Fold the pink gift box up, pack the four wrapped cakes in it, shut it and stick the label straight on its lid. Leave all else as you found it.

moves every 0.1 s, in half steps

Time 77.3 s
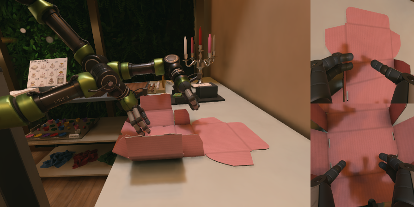C519 R485571395547588491495492400078t500452645i512547646m488547646e383529340 L537564412541585468485472405034t500526629i512475630m488475630e431513446

R499532506 L509566508t500488494i500509497m500509497
L504556502t500498500i500501500m500501500
L500536500t500494498i500505499m500505499
R497500500 L497518500t500505504i500498502m500498502
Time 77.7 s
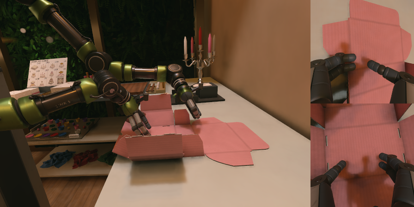C519 R485575396547588491495493400078t500452646i512547646m488547646e383529340 L539574413541585468485472405023t500519627i512479629m488480629e434511446

hold
hold
Li500499501
hold
R499504498
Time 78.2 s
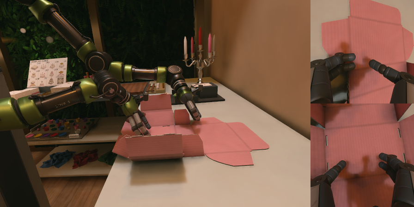C519 R485575396547588491495493400078t500452646i512547646m488547646e383529340 L539575413541586468485472405027t500523629i512478630m488478630e434511446

R499516498
R499526498
R499532498
R499528498 L492496499
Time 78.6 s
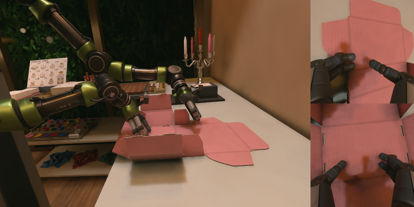C519 R485578396547588491495493400077t500452645i512547646m488547646e383529340 L539575413541586468485472405028t500523629i512478631m488478630e434511446

L484496500
L477494501
R497518497 L476490502500500497500
Rt500498500 L473478502501500494500
